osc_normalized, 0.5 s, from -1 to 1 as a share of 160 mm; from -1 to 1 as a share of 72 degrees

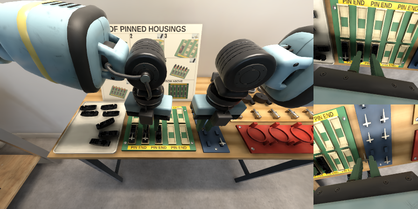R 417 -149 52, 0 0 -100, 1 -100 0, 19. L 421 19 52, 0 1 -100, -14 -99 -1, 25. Base. Head 0 48. Camera 236 -1 356, 67 0 -74, 0 -100 0

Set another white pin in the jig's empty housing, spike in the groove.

[-0.090, 0.565, -0.006, 0.000, 0.000, 0.000, 0.71, 0.155, 0.689, -0.001, -0.007, -0.003, -0.443, 0.55, 0.000, 0.000, 0.000, 0.000, 0.000]
